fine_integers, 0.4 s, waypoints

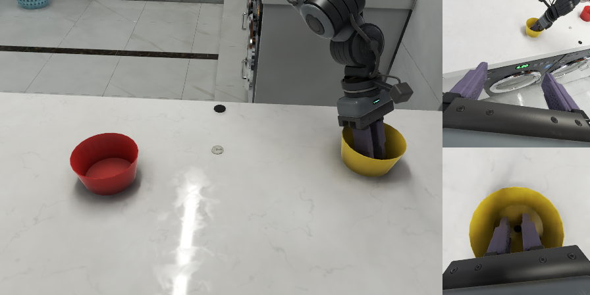R 757 -15 1181, 44 15 -88, 31 -95 0, 23. L 502 356 1452, 57 -54 -62, -69 -72 -1, 94. Base. Camera 1155 -454 1677, -69 24 -69, 31 95 2
75657,-1491,118143,-29363,-4666,-7281,2252,50166,35603,145180,23826,-9686,11692,9400,0,0,0

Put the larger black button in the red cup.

73837,-3213,123997,-29419,-4545,-7316,4052,50166,35602,145184,23826,-9686,11693,9400,-20,4,-4
